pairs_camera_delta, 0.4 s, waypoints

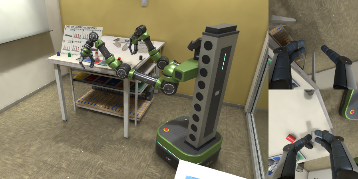R -16 -339 1953, -11 88 47, 69 41 -60, 7, tips 0 -12 145, 12 12 147, -12 11 147. L -371 -181 1682, -2 89 45, -80 26 -54, 44, tips 0 31 145, 12 -30 146, -12 -30 146. Base. Camera 1437, 2 -89 -45

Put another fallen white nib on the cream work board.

R: position x=-12 y=+55 z=+10 rotation rx=-1.0 ry=-2.6 rz=-7.1 grip=-7 thumb thumb_x=+0 thumb_y=+5 thumb_z=-2 index index_x=+0 index_y=-5 index_z=-2 middle middle_x=+0 middle_y=-5 middle_z=-2 | L: position x=+0 y=+0 z=+0 grip=-1 thumb thumb_x=+0 thumb_y=+0 thumb_z=+0 index index_x=+0 index_y=+1 index_z=+0 middle middle_x=+0 middle_y=+0 middle_z=+0 | base forward=+0 left=+0 turn_left=+0.0
